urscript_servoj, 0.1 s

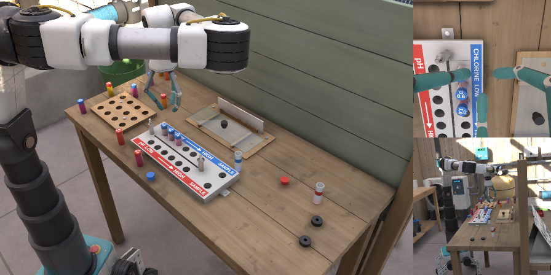R joints 82 81 -94 123 -99 81 -78, 351 -327 116, 1 -1 -100, 51 -86 2, 36, tips 0 -24 199, 21 12 199, -21 12 199. Torso joints 450. Base. Camera -569 -773 814, 73 25 -64, 30 -95 -4
servoj([1.4303, 1.4151, -1.6414, 2.1442, -1.7312, 1.4082, -1.3575])
rq_move(203)
set_thumb([0.000, -0.024, 0.199])
set_index([0.021, 0.012, 0.199])
set_middle([-0.021, 0.012, 0.199])
set_torso([0.450])
set_base([0.000, 0.000, 0.0000])

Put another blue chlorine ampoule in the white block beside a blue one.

servoj([1.4377, 1.2121, -1.6245, 2.0064, -1.7132, 1.4298, -1.2946])
set_middle([-0.020, 0.012, 0.199])
set_base([0.000, 0.000, 0.0002])
